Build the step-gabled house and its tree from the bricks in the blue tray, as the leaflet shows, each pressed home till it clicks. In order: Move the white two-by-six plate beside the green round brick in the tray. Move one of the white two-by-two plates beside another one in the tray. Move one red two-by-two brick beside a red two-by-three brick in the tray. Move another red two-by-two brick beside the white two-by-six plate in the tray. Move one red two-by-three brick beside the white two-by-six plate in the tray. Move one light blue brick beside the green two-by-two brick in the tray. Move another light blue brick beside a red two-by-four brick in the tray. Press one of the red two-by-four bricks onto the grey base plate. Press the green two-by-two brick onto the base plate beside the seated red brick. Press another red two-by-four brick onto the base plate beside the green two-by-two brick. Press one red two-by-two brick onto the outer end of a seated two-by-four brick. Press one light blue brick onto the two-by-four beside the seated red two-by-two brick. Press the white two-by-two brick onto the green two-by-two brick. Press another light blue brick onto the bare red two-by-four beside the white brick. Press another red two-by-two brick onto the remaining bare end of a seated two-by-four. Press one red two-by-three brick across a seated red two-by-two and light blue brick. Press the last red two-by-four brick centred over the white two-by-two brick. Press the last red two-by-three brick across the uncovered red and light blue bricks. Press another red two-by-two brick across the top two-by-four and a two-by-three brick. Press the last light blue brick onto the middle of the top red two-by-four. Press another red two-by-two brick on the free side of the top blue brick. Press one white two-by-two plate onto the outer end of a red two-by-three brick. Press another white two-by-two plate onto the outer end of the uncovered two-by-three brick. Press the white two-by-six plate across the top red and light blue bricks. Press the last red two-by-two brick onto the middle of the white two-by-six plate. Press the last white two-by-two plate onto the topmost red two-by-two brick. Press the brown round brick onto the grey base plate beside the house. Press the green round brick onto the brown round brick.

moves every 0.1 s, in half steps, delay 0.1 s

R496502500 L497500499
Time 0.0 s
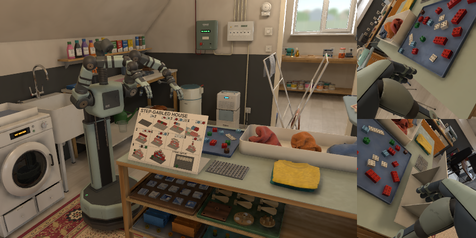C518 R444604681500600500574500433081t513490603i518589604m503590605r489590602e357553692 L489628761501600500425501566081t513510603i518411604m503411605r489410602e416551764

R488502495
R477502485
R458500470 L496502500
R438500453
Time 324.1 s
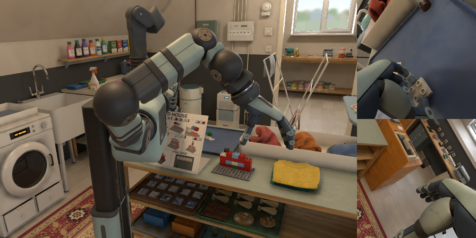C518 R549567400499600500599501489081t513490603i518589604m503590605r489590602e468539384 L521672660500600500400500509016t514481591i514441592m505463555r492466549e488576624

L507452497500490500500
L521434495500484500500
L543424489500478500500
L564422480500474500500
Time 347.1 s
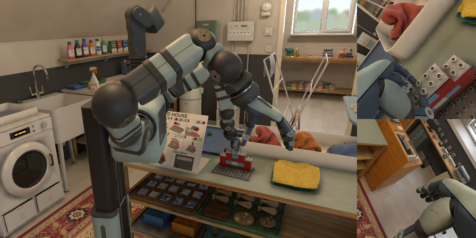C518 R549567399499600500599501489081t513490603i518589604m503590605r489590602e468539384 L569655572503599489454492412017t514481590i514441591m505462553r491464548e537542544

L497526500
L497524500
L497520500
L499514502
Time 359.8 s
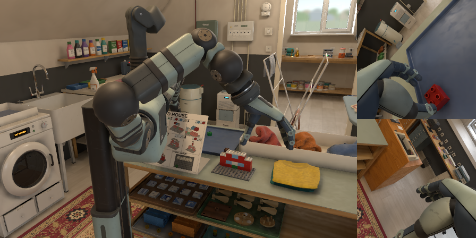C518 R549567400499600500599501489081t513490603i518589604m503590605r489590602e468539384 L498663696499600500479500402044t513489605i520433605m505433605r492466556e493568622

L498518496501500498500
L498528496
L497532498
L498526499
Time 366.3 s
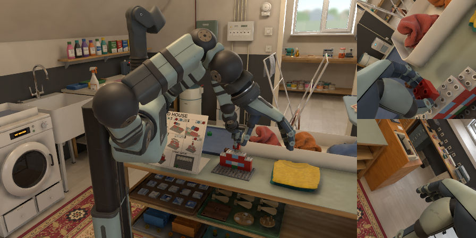C518 R549567399499600500599501489081t513490603i518589604m503590605r489590602e468539384 L570644573502600500455501411026t514480604i520441605m506441605r492464547e531535536

hold
hold
hold
L497502500
L497506500500504500500
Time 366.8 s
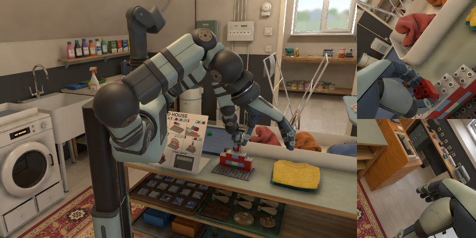C518 R549567399499600500599501489081t513490603i518589604m503590605r489590602e468539384 L570645572502600500455501411026t514480604i520441605m506441605r492464547e532536536

L494510501502508501500
L493514503502508501500
L496516502
L498512503
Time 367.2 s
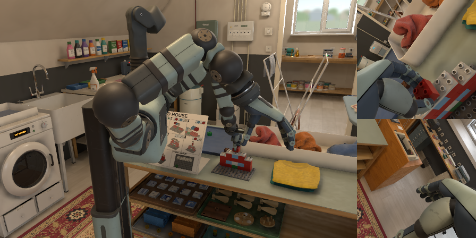C518 R549567399499600500599501489081t513490603i518589604m503590605r489590602e468539384 L569647572501600501451501413026t514480604i520441605m506441605r492464547e533538535

hold
L499504502
hold
hold
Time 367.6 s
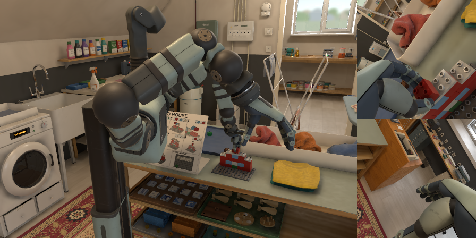C518 R549567399499600500599501489081t513490603i518589604m503590605r489590602e468539384 L569648572501600501451501413026t514480604i520441605m506441604r492464547e533538535

hold
L498504503
hold
L499506504t500482495m499508498
hold
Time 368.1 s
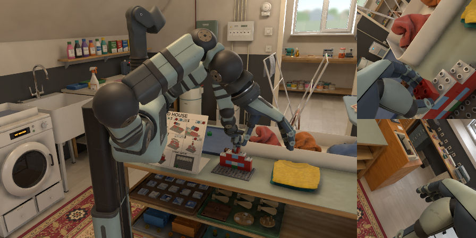C518 R549567399499600500599501489081t513490603i518589604m503590605r489590602e468539384 L569648572501600501451501413026t514480604i520442605m505442605r492464547e533538536

hold
hold
L498512503t502474491i498514496m499511496
L498518503t502471490i498515496m499512496
L496522502
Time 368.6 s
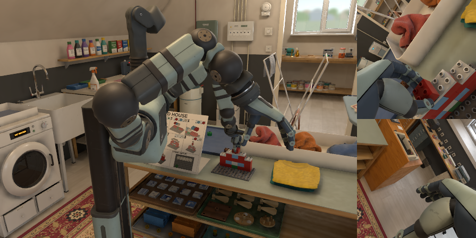C518 R549567399499600500599501489081t513490603i518589604m503590605r489590602e468539384 L569648572502600501451501413026t514480604i520442605m505442605r492464547e534539536

L498522503
L496520502t502471489
Lm500512496
L498512503
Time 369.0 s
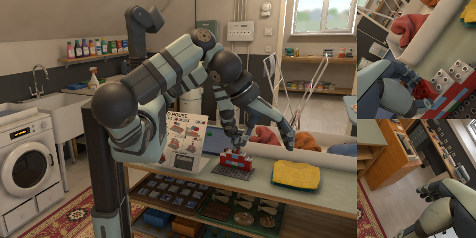C518 R549567399499600500599501489081t513490603i518589604m503590605r489590602e468539384 L569649572502600501451502413025t513480604i520442605m504442604r492464547e535540536

L496506505
L496506505
hold
hold
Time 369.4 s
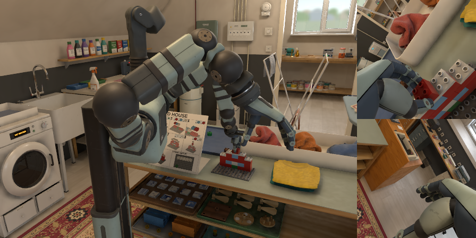C518 R549567399499600500599501489081t513490603i518589604m503590605r489590602e468539384 L569649572502600500451501413026t513480604i520442605m504442605r492464547e534539536

L498506503t502478493i499511497m500509497
Lt500492498i500504499m500503499
L499504504t500501500i500499500m499500500
Lm500499500
L498502503t500501500i500499500
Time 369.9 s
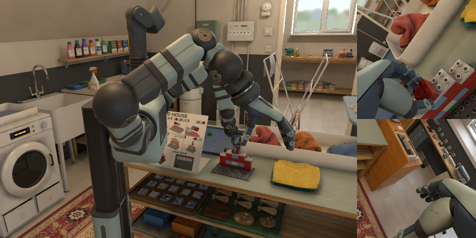C518 R549567399499600500599501489081t513490603i518589604m503590605r489590602e468539384 L570649572501600501451501413029t513482604i520441605m504441605r492464547e534539536

L498500503i500499500m500499500
L498492503t500502500i500497500m500497500
L498484503t500506500i500494500m500493500r500501502
L499474502t499508500i500493500m501492500r500501504
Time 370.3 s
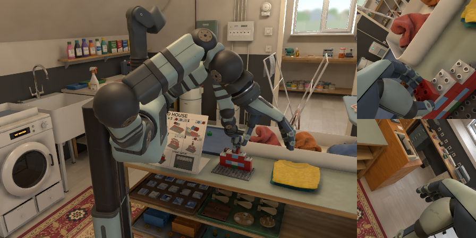C518 R549567399499600500599501489081t513490603i518589604m503590605r489590602e468539384 L569647573501600501451501413033t513484604i520439605m504439605r492464547e533537536

L499468502t499505500m501495500r500500505
L497474500t500502500r500501505
L499484502t500499500r500501504
L499494502r500501503
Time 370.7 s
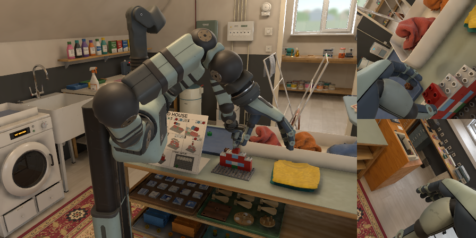C518 R549567399499600500599501489081t513490603i518589604m503590605r489590602e468539384 L569641572501600501451501413045t513490604i520433605m505433605r492466553e529533536

hold
L498502503r500500501
Lr500500501
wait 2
Lt500501500i500499500
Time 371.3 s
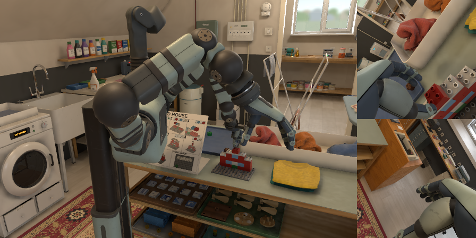C518 R549567399499600500599501489081t513490603i518589604m503590605r489590602e468539384 L569641573501600501451501413044t513489604i520433605m505433605r492466555e529532536

Lt500505501i499493501m500508497
Lt500513501i496486501m499524483
Lt500518499i494483499m500529467
Lt500516498i495486497m501521463
Li496492498m501508478
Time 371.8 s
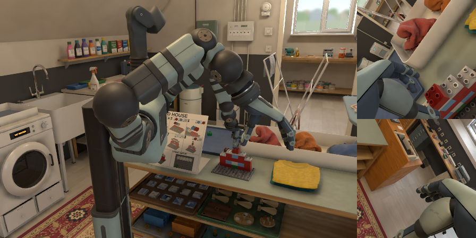C518 R549567399499600500599501489081t513490603i518589604m503590605r489590602e468539384 L569641573501600501451501413052t513503605i515417606m504460581r492466555e529532536

Lm500502491
Lm500500496
hold
L500502507500498500500t500497501i500503501
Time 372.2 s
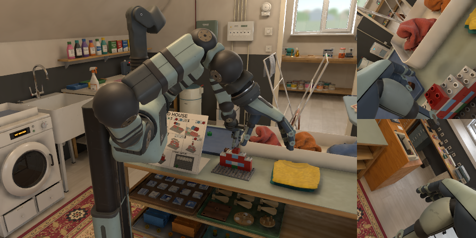C518 R549567399499600500599501489081t513490603i518589604m503590605r489590602e468539384 L569641573501600501451501413059t513510603i513413604m505463564r492466555e529532536

L500502517t500494501i500506501
L500502537499494502500t500491499i500509496
L501502557499490502500t500490494i500510491
L496504578500486500500t500489489i500508489
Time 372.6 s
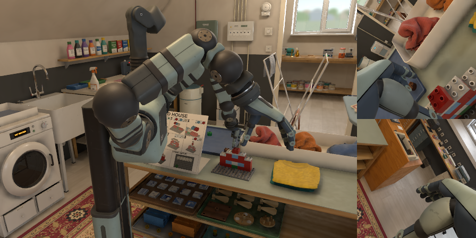C518 R549567399499600500599501489081t513490603i518589604m503590605r489590602e468539384 L570640578500600500454501411047t513502604i512423605m505463563r492466555e530533541

L487504594500482500500t500489488i500506489
L480502604500480500500t500495493i500503494
L471500605500482500500t500496495i500504496
L465500603500484500500t500498500i500502500m500500499
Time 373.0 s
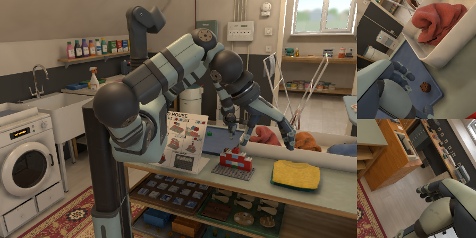C518 R549567399499600500599501489081t513490603i518589604m503590605r489590602e468539384 L567641598500600500466500406032t513491592i513430592m505463563r492466555e532534555

L461502602500484500500t500492499i501508499m500500497r500500498
L458502600500484500500t500499499i500501499m500501500r500501500
L454502598500486500500i500499499m500500501r500500501
L451504595501486498500r500500501
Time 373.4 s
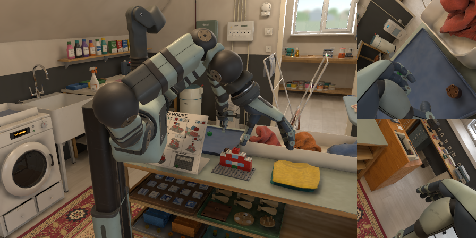C518 R549567399499600500599501489081t513490603i518589604m503590605r489590602e468539384 L559641620500600500478500402025t513487591i513435591m505464562r492467555e530534570

L448506596501488498500
L447510595500488500500
L446514592500490500500
L445516591500490500500
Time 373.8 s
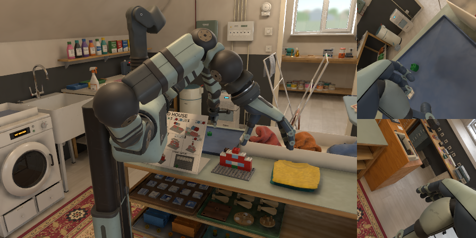C518 R549567400499600500599501489081t513490603i518589604m503590605r489590602e468539384 L548642641500600500487500401028t513489590i513433591m505463563r492466556e526538584

L441522588500490500500
L442530584500492500500
L443538582500494500500
L448548576501496498500
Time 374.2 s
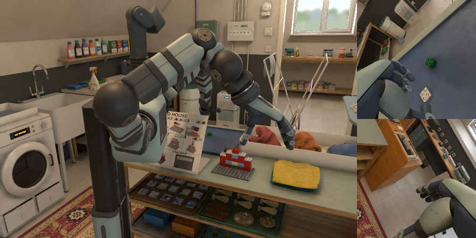C518 R549567400499600500599501489081t513490603i518589604m503590605r489590602e468539384 L534649662500600499494499400028t513489590i513432591m505463563r492466556e521545597

L454560563503496500500
L465562546
L477560528500498500500
L488550513
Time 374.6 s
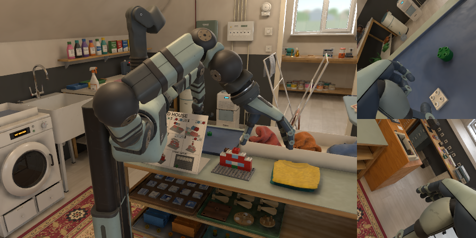C518 R549567400499600500599501489081t513490603i518589604m503590605r489590602e468539384 L527660672499600500496500400028t513489590i513432591m505463563r492466556e517558607

L494536505
L497522500
hold
hold
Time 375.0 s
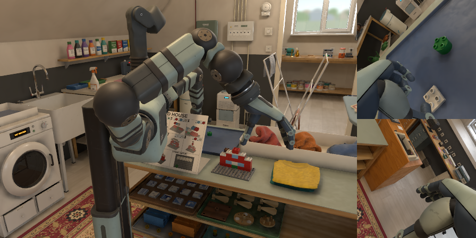C518 R549567400499600500599501489081t513490603i518589604m503590605r489590602e468539384 L526667674499600499496499400028t513489590i513432591m505463563r492466556e517563609

L498500499
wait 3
L501500496
hold
hold
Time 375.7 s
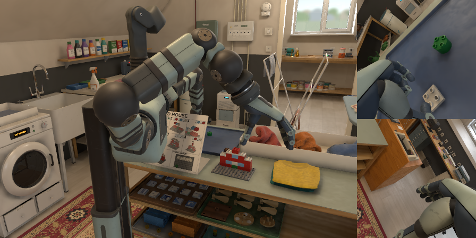C518 R549567400499600500599501489081t513490603i518589604m503590605r489590602e468539384 L527667673500600500496500400028t513489590i513432591m505463563r492466556e517562609

hold
L497508498
L494516498501498498500
L492524497
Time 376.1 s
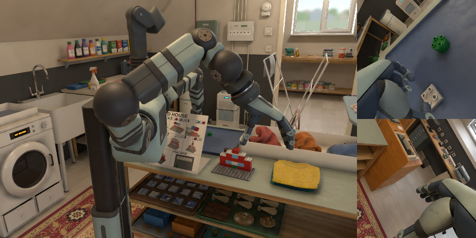C518 R549567400499600500599501489081t513490603i518589604m503590605r489590602e468539384 L526668673500600500497500400028t513489590i513432591m505463563r492466556e517563610

L495532496
L497532498
L498526499
L498518499
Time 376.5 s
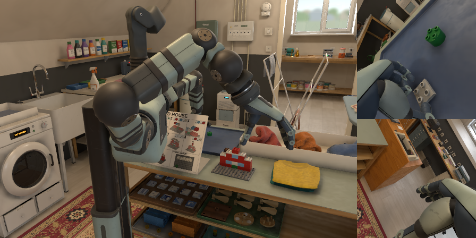C518 R549567400499600500599501489081t513490603i518589604m503590605r489590602e468539384 L526675673500600500497500400028t513489590i513432591m505463563r492466556e516568611

L498514499
hold
hold
hold
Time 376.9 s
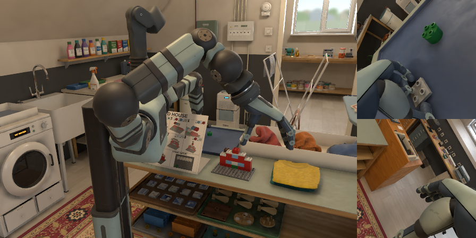C518 R549567400499600500599501489081t513490603i518589604m503590605r489590602e468539384 L526676673500600500497500400027t513488590i513433591m505463563r492466556e516570611

Lt500498500i500502500
Lt500495500i500505500
hold
Lt501496500i501505501
Li501504501
Li501504501
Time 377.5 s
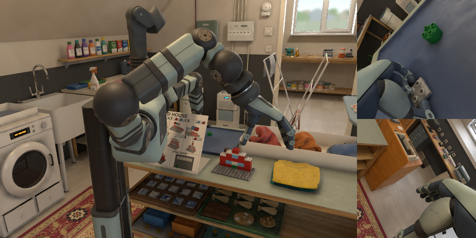C518 R549567400499600500599501489081t513490603i518589604m503590605r489590602e468539384 L526676673500600500497500400020t514484590i514438591m505463563r492466556e516570611

Lt500499500i500505500
Lt500498500i500505500
Lt500496500i500503500
Lt500498500i500501500m500500499
Lt500497499i500503499m500500497r500500498
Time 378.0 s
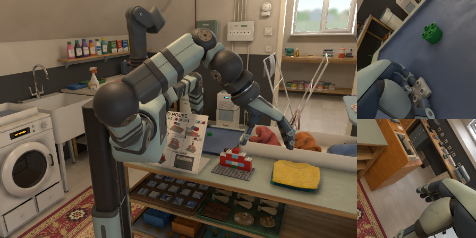C518 R549567400499600500599501489081t513490603i518589604m503590605r489590602e468539384 L526676673500600500497500400017t514482591i514441591m505463561r492466555e516570611

hold
Lt501496499i501505499m500500497r500500497
Lm500500497
Lr500500498
Lt500496499m500500497r500500498
hold
L498502499m500500497r500500498
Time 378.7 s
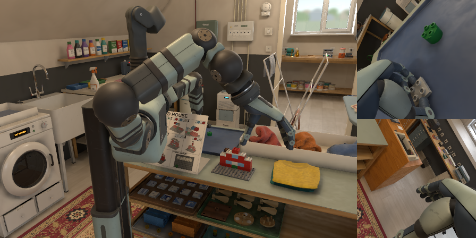C518 R549567400499600500599501489081t513490603i518589604m503590605r489590602e468539384 L526676673500600500497500400016t514481591i514441591m505463557r492466551e516570611

L498498499
L498494499
L497488500t500497499r500499499
L497482500
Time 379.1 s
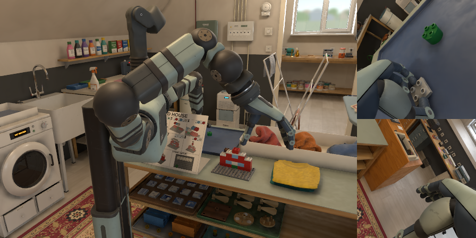C518 R549567400499600500599501489081t513490603i518589604m503590605r489590602e468539384 L526674673500600500497500400016t514481591i514442592m505463554r492466550e516568611

L498478499
L501472498
L506454492r500499499
L511434481500502500500
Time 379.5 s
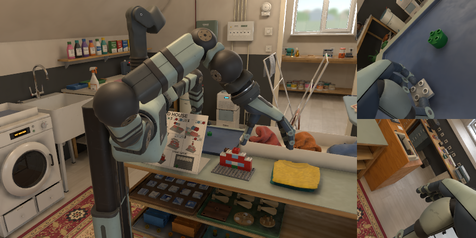C518 R549567400499600500599501489081t513490603i518589604m503590605r489590602e468539384 L526669672500600500497500400016t514481591i514442592m505463554r492465549e517562609

L524424463
L536424442500502500500
L547436428500504500500
L553450420500506500500
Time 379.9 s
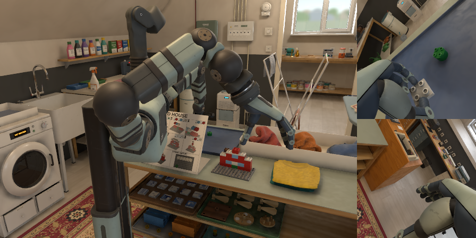C518 R549567400499600500599501489081t513490603i518589604m503590605r489590602e468539384 L533653663500600500495500400016t514481591i514442592m505463554r492464548e521547598

L556462412500508500500
L555472409500508500500
L557480408500510500500
L555486406500510500500
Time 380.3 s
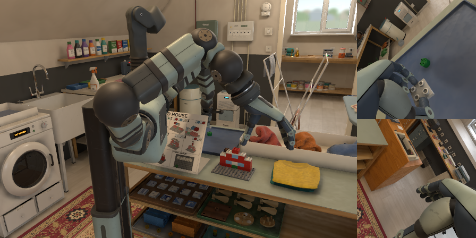C518 R549567400499600500599501489081t513490603i518589604m503590605r489590602e468539384 L545645644501600501489501401016t514481591i514442592m505463554r492464548e526538584

L552490404498510499500
L551492401498512499500
L548496402500514500500
L546500402499514502500
